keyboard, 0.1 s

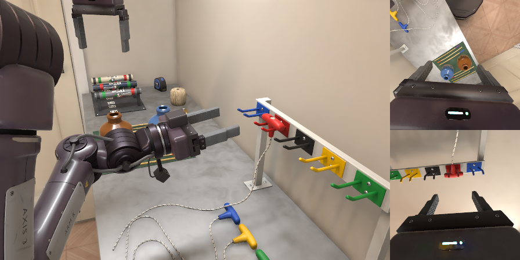R 57 269 579, 93 -13 35, -35 0 94, 83. L -225 159 785, 0 100 0, -95 0 31, 110. Camera 547, 0 45 89, 100 0 0

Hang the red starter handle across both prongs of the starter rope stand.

esc
